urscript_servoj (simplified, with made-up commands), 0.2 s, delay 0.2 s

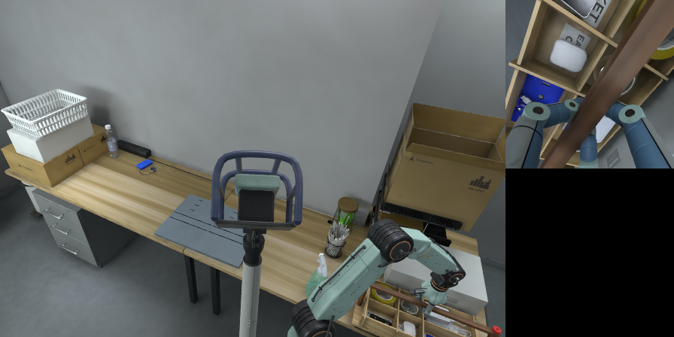R joints 71 29 98 13 50 -58, 149 -486 143, 0 0 -100, 93 -36 0, 0, tips 0 -11 144, 6 0 144, -4 0 145. Torso joints 199. Base. Camera -594 204 1329, 80 2 -60, 6 -100 4
servoj([1.2446, 0.4995, 1.7148, 0.2292, 0.8777, -1.0133])
rq_move(255)
set_thumb([0.000, -0.011, 0.144])
set_index([0.006, 0.000, 0.144])
set_middle([-0.004, 0.000, 0.145])
set_torso([0.199])
set_base([0.000, 0.000, 0.0000])

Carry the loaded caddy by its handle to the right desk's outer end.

servoj([1.2471, 0.5053, 1.7293, 0.2190, 0.8646, -1.0126])
rq_move(183)
set_thumb([0.000, 0.015, 0.125])
set_index([-0.028, -0.017, 0.111])
set_middle([0.031, -0.019, 0.108])
